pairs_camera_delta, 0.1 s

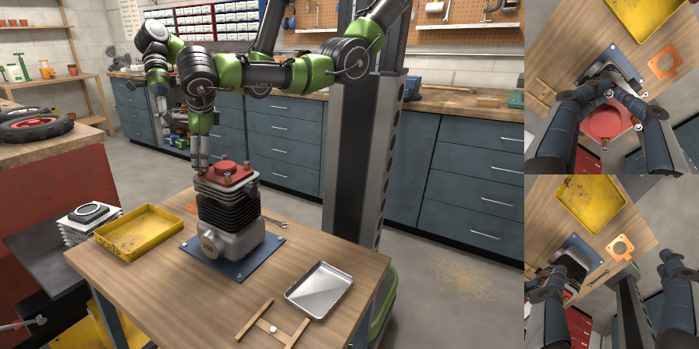R -272 -141 859, 4 90 44, -28 -41 87, 126, tips 0 -75 146, 12 74 147, -12 74 147. L -149 -26 743, -8 90 42, -8 -43 90, 3, tips 0 10 145, 12 -8 146, -12 -12 147. Base. Camera 549, -4 -90 -44

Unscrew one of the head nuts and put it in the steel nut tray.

R: position x=+0 y=+0 z=+0 rotation rx=-0.1 ry=+0.0 rz=+0.1 index index_x=+0 index_y=+0 index_z=+0 middle middle_x=+0 middle_y=+0 middle_z=+0 | L: position x=-3 y=-1 z=+0 rotation rx=-0.1 ry=-29.1 rz=-16.3 grip=-3 thumb thumb_x=+0 thumb_y=-7 thumb_z=-3 index index_x=+0 index_y=+5 index_z=-2 middle middle_x=+0 middle_y=+9 middle_z=-4 | base forward=+0 left=+0 turn_left=+0.0
